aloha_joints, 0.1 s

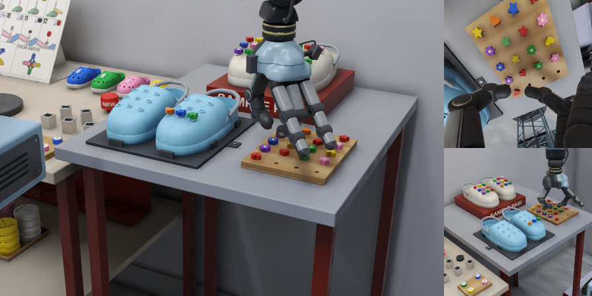R joints 0 45 -35 105 36 42 71, 643 -294 905, -1 -1 -100, -60 -80 1, 24, tips 0 -25 158, 30 122 159, 0 22 160, -30 122 159. Torso joints 531. Camera -504 -618 1386, 86 32 -40, 36 -93 1
[0.005, 0.783, -0.617, 1.831, 0.635, 0.740, 1.237, 0.16, 0.000, -0.025, 0.158, 0.030, 0.122, 0.159, 0.000, 0.022, 0.160, -0.030, 0.122, 0.159, 0.531]

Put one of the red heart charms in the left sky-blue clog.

[0.050, 0.810, -0.590, 1.805, 0.646, 0.728, 1.188, 0.16, 0.000, -0.025, 0.158, 0.030, 0.125, 0.157, 0.000, 0.022, 0.160, -0.030, 0.126, 0.156, 0.531]
